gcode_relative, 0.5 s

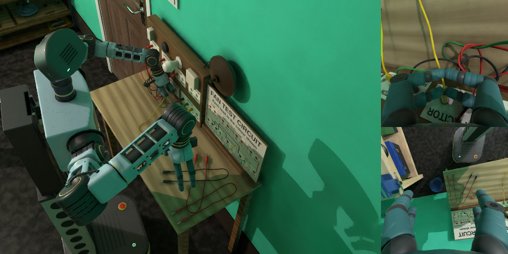R 313 -355 437, 0 0 -100, 0 100 0, 112, tips 19 -66 131, 19 66 131, -19 66 131, -19 -66 131. L 494 300 50, 21 -30 -93, -12 94 -33, 0, tips 19 6 108, 19 -6 108, -19 -9 109, -19 8 109. Base. Camera 103 -936 1382, 25 59 -77, 93 -37 2

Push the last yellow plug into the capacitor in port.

T1 G91 G1 X1.0 Y0.2 Z-0.2
T2 G91 G1 X-3.1 Y-1.2 Z-0.1 A0.0 B0.0 C0.0 S18.3
T2 M100 (thumb) 0.0 15.4 2.0
T2 M100 (index) 0.0 -15.6 2.7
T2 M100 (middle) 0.0 -14.4 2.9
T2 M100 (ring) 0.0 14.7 2.9
